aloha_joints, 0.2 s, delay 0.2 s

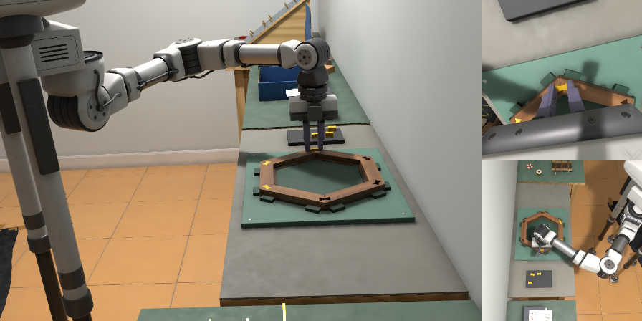R joints -26 95 86 97 85 93 54, 726 -203 864, 0 0 -100, 81 -58 0, 20. Torso joints 549. Camera -61 -1130 1327, 49 79 -38, 83 -55 -7
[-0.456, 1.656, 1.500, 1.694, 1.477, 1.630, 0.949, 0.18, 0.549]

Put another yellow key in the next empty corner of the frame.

[-0.456, 1.655, 1.502, 1.694, 1.478, 1.629, 0.952, 0.32, 0.549]
